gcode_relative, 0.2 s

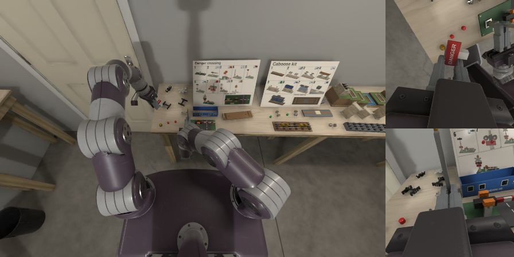R 519 31 74, 100 -4 -2, -4 -100 0, 6. L 545 216 180, -1 -24 -97, -55 -81 21, 20. Base. Head 0 60. Camera 10 2 859, 49 0 -87, 0 -100 0

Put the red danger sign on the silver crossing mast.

T1 G91 G1 X-0.1 Y-0.1 Z-3.8 A0.2 B-0.2 C0.0 S0.0
T2 G91 G1 X0.0 Y0.0 Z0.0 A0.0 B0.0 C0.0 S0.3
